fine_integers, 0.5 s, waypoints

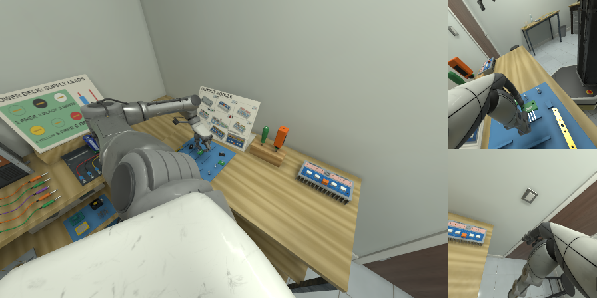R 560 -46 405, 0 0 -100, 100 0 0, 104, tips 9 -10 133, 25 112 135, 7 113 135, -11 113 131. L 246 631 90, -13 -9 -99, -50 87 -2, 6, tips 17 -35 122, 19 -66 123, 7 -48 67, -11 -47 60. Base. Head 63 45. Camera 91 76 661, 32 63 -70, 89 -46 0
56042,-4644,40504,22214,22214,-63,10370,876,-995,13308,2490,11223,13493,654,11267,13535,-1140,11306,13135,24632,63102,9037,7678,-28925,887,630,1711,-3479,12182,1866,-6621,12279,678,-4836,6731,-1114,-4712,6016,0,0,0,10972,7791

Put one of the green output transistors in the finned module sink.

56013,-4646,40541,22212,22215,-28,10370,876,-994,13308,2491,11222,13493,654,11266,13535,-1140,11305,13135,32327,54830,9044,11341,-27834,1328,0,1804,-4512,11840,2030,-5643,11845,677,-4823,6771,-1112,-4657,6041,-1,-1,-2,10965,7791
